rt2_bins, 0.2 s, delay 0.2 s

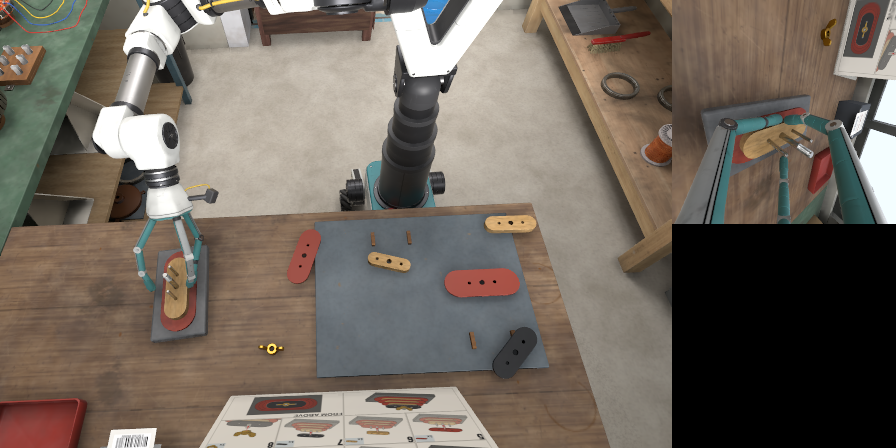R 469 -563 51, 65 2 -76, 69 -43 58, 46, tips 0 -10 200, 6 4 200, -62 35 200. Base. Camera 800 -266 822, -49 1 -87, 8 100 -3

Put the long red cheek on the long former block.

0 128 133 143 111 131 134 191 128 128 128 128 128 128 128 128 128 128 128 128
